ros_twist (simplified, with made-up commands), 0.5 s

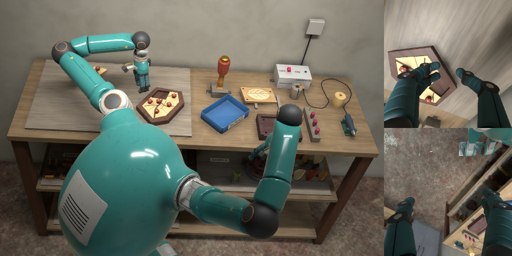R 290 -331 1113, 0 0 -100, 0 100 0, 126, tips 0 -75 146, 12 74 147, -12 74 147. L 332 407 898, -1 -1 -100, 23 97 -2, 30, tips 0 24 146, 12 -23 147, -12 -22 147. Base. Camera -542 -767 2190, 50 48 -72, 76 -65 9

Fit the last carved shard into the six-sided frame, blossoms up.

right_twist: {linear: {x: 0.000, y: 0.000, z: 0.000}, angular: {x: 0.00, y: 0.00, z: 0.00}}
right_gripper: {position: 0.126}
right_thumb: {thumb_x: 0.000, thumb_y: 0.000, thumb_z: 0.000}
right_index: {index_x: 0.000, index_y: 0.000, index_z: 0.000}
right_middle: {middle_x: 0.000, middle_y: 0.000, middle_z: 0.000}
left_twist: {linear: {x: -0.040, y: 0.241, z: 0.006}, angular: {x: 0.01, y: 0.00, z: 0.40}}
left_gripper: {position: 0.030}
left_thumb: {thumb_x: 0.000, thumb_y: 0.000, thumb_z: 0.000}
left_index: {index_x: 0.000, index_y: 0.000, index_z: 0.000}
left_middle: {middle_x: 0.000, middle_y: 0.000, middle_z: 0.000}
cmd_vel: {linear: {x: 0.000, y: 0.000}, angular: {z: 0.000}}
